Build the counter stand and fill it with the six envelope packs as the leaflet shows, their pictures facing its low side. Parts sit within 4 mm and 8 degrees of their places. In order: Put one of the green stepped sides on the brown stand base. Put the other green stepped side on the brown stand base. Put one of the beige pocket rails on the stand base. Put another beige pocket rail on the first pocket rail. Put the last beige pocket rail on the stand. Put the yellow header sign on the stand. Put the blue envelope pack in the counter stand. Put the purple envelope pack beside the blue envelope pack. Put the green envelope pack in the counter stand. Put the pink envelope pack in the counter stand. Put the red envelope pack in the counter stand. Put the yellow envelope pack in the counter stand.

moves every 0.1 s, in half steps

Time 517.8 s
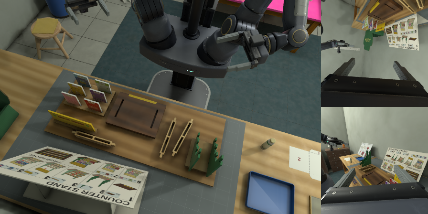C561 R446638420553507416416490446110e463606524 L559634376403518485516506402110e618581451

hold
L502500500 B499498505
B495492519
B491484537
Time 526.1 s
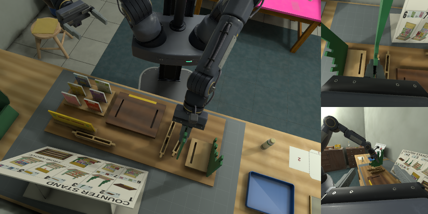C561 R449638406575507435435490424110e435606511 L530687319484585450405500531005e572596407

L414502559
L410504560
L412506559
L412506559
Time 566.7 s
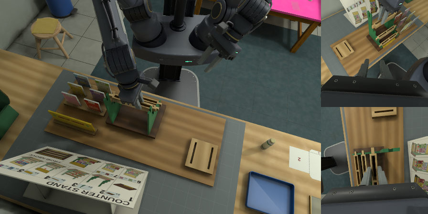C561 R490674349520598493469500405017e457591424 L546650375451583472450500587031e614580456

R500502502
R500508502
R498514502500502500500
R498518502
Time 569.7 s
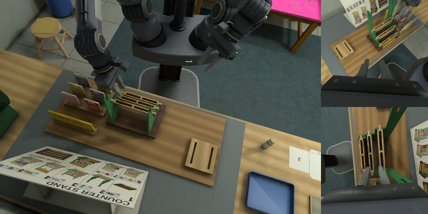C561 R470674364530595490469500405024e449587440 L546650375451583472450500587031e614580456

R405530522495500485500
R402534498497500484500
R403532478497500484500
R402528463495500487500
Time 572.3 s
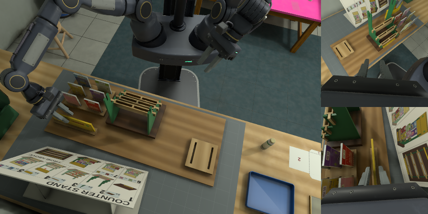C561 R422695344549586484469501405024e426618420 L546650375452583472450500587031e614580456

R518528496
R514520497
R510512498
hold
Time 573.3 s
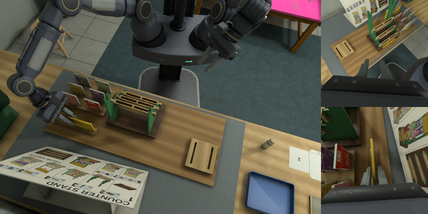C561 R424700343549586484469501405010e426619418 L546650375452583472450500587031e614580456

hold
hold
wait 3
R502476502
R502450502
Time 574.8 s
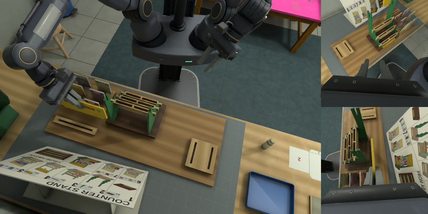C561 R443663342549586484469500405005e439600425 L546650375452583472450500587031e614580456

R583420488
R588424490
R593436495
R597446502
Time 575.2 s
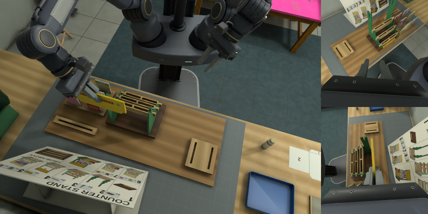C561 R464646339549586485469501405005e446595426 L546650375452583472450500587031e614581456

R590470512
R584490519
R559506518
R538512514
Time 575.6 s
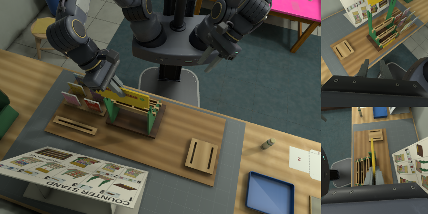C561 R480642341549586484469500405005e451591429 L546650375451583472450500587031e614581456

R518510508
hold
R500498502498500500500
hold
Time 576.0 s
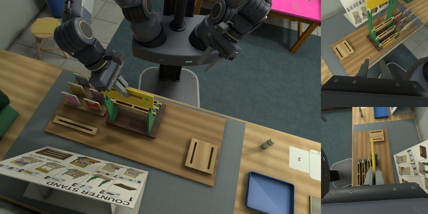C561 R483644342549586484469500405005e451590430 L546650375451583472450500587031e614581456

hold
R500498502
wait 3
R498498502
hold
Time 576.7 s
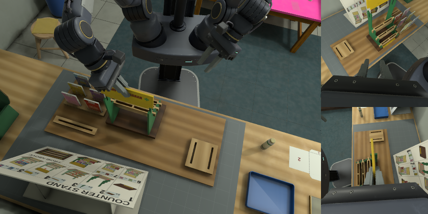C561 R483644342549586484469500405005e451590430 L546650375451583472450500587031e614581456

hold
hold
R500504502
R500510502
R500516502
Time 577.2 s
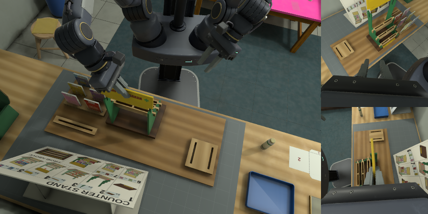C561 R483645342549586484469500405005e451590430 L546650375451583472450500587031e614581456

R501518504
R500520502
R498522502
R500526502
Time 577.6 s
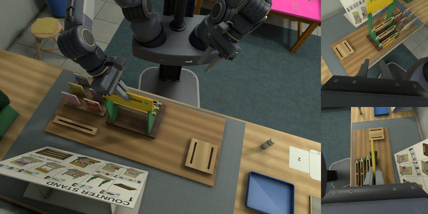C561 R483651342549586484469500405005e450591430 L546650375451583472450500587031e614581456

R500526502
R500524502
R500520502
R500512502
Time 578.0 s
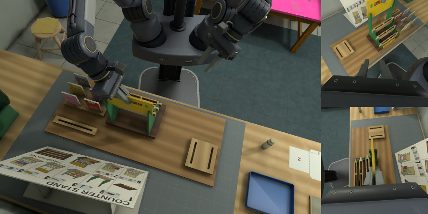C561 R483656342549586484469500405005e450591429 L546650375451583472450500587031e614581456

hold
hold
R498500502500500500514
hold
R500500502
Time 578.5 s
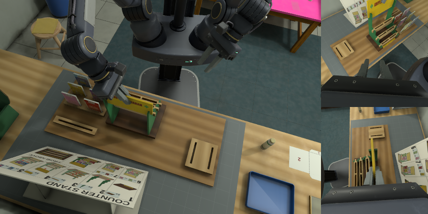C561 R483656342549586484469500405006e450592429 L546650375451583472450500587031e614581456

hold
hold
hold
R497486505
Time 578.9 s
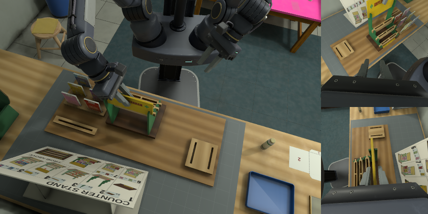C561 R483656342549586484469500405019e450592429 L546650375451583472450500587031e614581456

R487464507
R475442509
R460426515501500504500
R443434520504500507500
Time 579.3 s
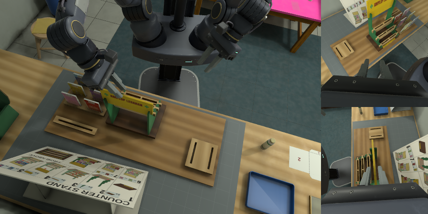C561 R476644345547587484469500405019e450590432 L546650375451583472450500587031e614581456

R427458530505500513500
R415490541506500517505
R409520552507500523500
R415542561510500527500
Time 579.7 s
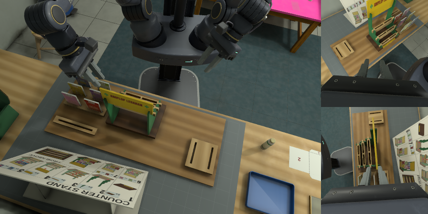C561 R458644354535593488469500405019e449588437 L546650375451583472450500587031e614581456

R423556570510498529500
R432564576511498530500
R443566579511500530500
R450568580508500529500
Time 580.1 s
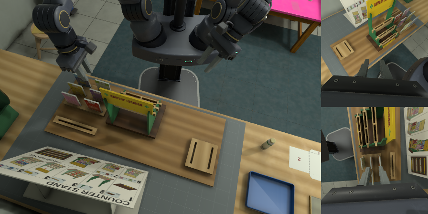C561 R444658370514599496469500405024e449585446 L546650375451583472450500587031e614581456

R453568577507500525500
R451572576506500519500
R447572568504500511500
R446570565504500507500
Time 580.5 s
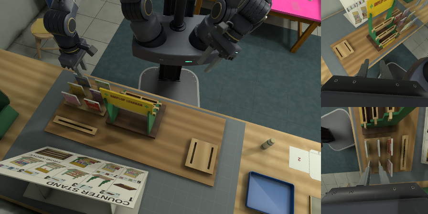C561 R432674385502600500469500405024e450583454 L546650375451583472450500587031e614581456

R452564555
R464550542500500502500
R474536532
R484520520
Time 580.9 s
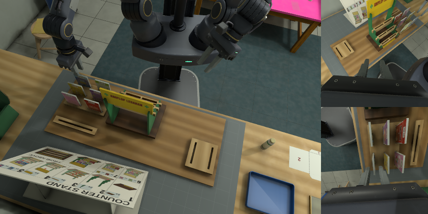C561 R425684393501600500469501405024e449583455 L546650375451583472450500587031e614581456

R494508509
hold
hold
hold
R500510502
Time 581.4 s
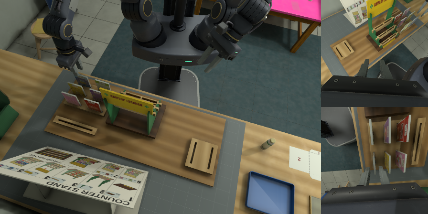C561 R425684393500600500469500405024e449583455 L546650375451583472450500587031e614581456

R500522502498500500500
R500532502e486508491
R500536502
R501530504
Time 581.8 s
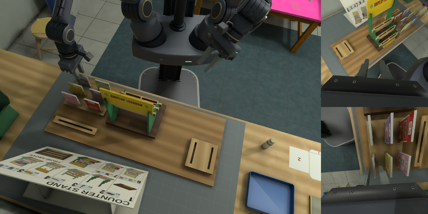C561 R424691393500600500469500405024e446585452 L546650375451583472450500587031e614581456

R502518502500500500476
R500508502
hold
hold
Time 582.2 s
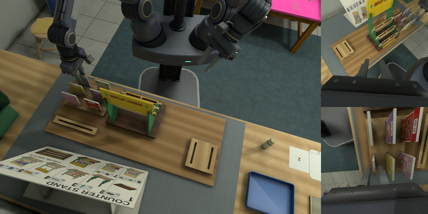C561 R424694394500600500469500405022e446586451 L546650375451583472450500587031e614580456

hold
hold
hold
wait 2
R502478502
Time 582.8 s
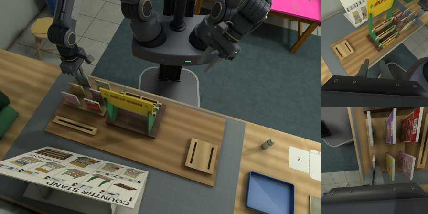C561 R424694394500600500469500405005e446586451 L546650375452583472450500587031e614581456

R504454499
R508430490
R516414478
R535414464
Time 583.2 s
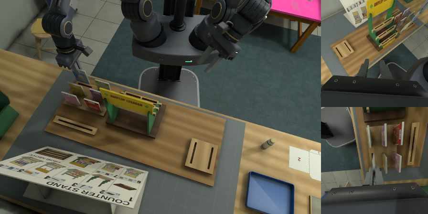C561 R427678390500600500469500405005e449583456 L546650375452583472450500587031e614581456

R554422454
R571436450
R580448452
R586458451
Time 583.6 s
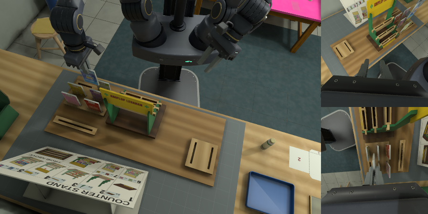C561 R442665379500600500469500405005e451583454 L546650375452583472450500587031e614581456

R594464450
R594472451
R594476453
R596482453
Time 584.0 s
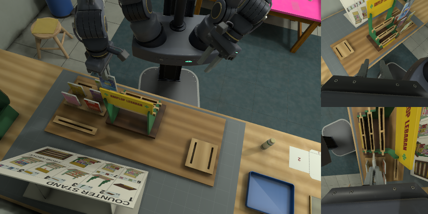C561 R462659368500600500469500405005e452584445 L546650375452583472450500587031e614580456

R596488451
R597494447
R591498448
R581502448
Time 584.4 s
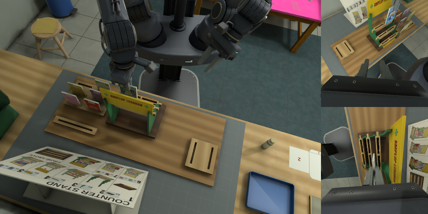C561 R483658357500600500469500405005e458587432 L546650375452583472450500587031e614580456

R568504453e526524439
R547506463
R531504475
R516500488 L500498502
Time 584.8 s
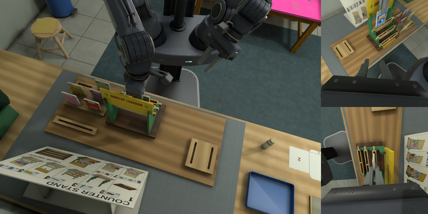C561 R492660349500600500469500405005e463591422 L546650375451583472450500587031e614581456

hold
hold
R498500502
hold
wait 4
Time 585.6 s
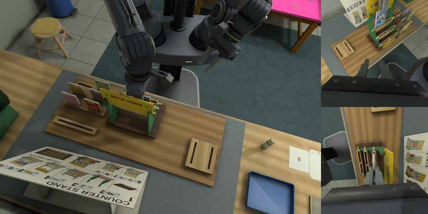C561 R492660349500600500469500405005e463591421 L546650374451583472450500587031e614581456

R498504502
R498510502
R498516502
R500518502
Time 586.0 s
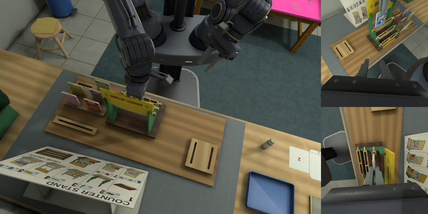C561 R492662349500600500469500405005e463591421 L546650374451583472450500587031e614581456

R500522502
R500524502
R500524500
R498520502
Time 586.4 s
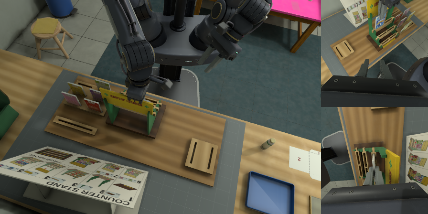C561 R492667349500600500469500405005e463592420 L546650374451583472450500587031e614581456

R498510502
R500502502
hold
hold
R498502502500500500514
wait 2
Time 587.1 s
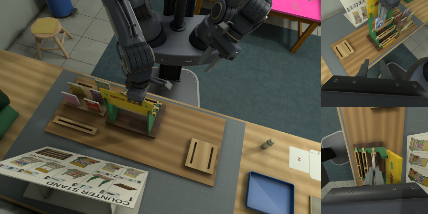C561 R492668349500600500469500405005e463592420 L546650375451583472450500587031e614581456

hold
hold
R500498502
R500494502
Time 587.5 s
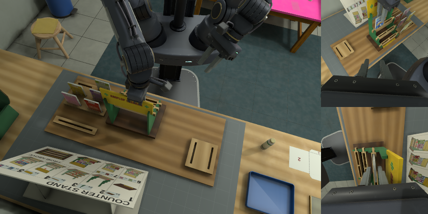C561 R492669349500600500469500405019e463592420 L546650374451583472450500587031e614581456

R500476502
R497460503
R480454510
R459460521
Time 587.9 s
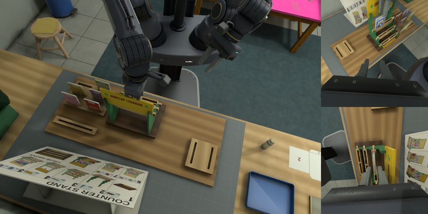C561 R490662349500600500469500405019e462591422 L546650374451583472450500587031e614581456

R436476538
R423496553500500500505
R420514564
R425528569
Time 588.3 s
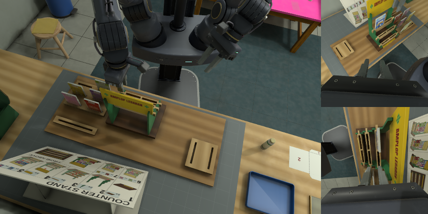C561 R475661359500600499469500405019e456586434 L546650375451583472450500587031e614581456

R428542566
R427552560
R429560544
R427566532
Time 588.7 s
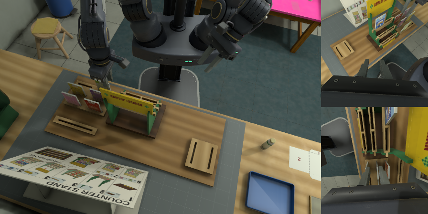C561 R460672372500600500469500405024e452584444 L546650375451583472450500587031e614581456

R430560517
R440548507e479512486
R456534503
R468524503
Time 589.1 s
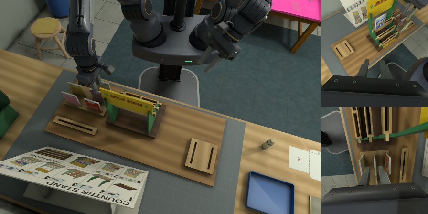C561 R446684374501600500469500405024e448586442 L546650374451583472450500587031e614580456

R484510503
hold
hold
hold
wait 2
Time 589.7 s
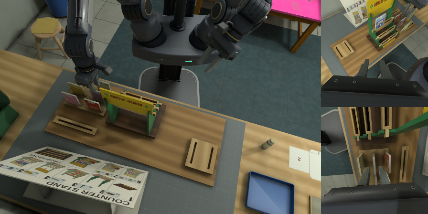C561 R444684374500600500469500405024e447587442 L546650375451583472450500587031e614580456

R502496500
hold
R502498502500498500500
hold
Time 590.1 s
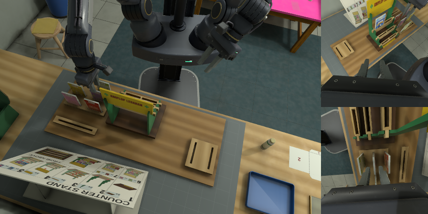C561 R445684374500600500470500405024e447587442 L546650375451583472450500587031e614580456

hold
R500512502
R501524504
R501534504
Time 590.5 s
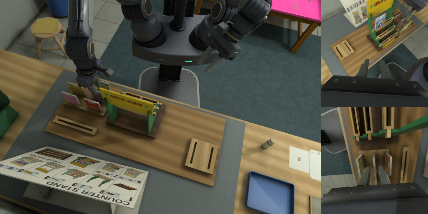C561 R445688374500600500470500405024e447587441 L546650374451583472450500587031e614580456

R500536502
R500528502
R500518502500502500476
R500508502
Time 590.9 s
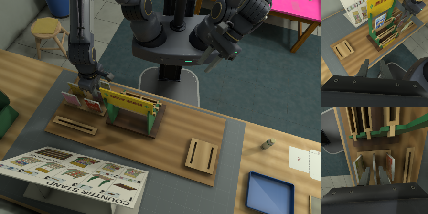C561 R445694374500600500469500405024e446589438 L546650374451583472450500587031e614580456

R500504502
hold
hold
hold
hold
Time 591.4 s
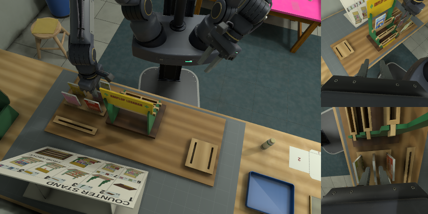C561 R445694374500600500469500405024e446589437 L546650375451583472450500587031e614580456

hold
hold
hold
hold
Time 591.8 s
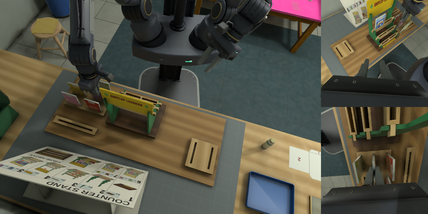C561 R445694374500600500469500405005e446589437 L546650375451583472450500587031e614580456

R500478502
R502454502
R508430500
R518414498
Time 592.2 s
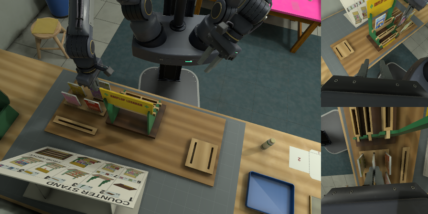C561 R446683374500600500469500405005e448587442 L546650375451583472450500587031e614580456

R534406495
R547410492
R563422489
R576432482
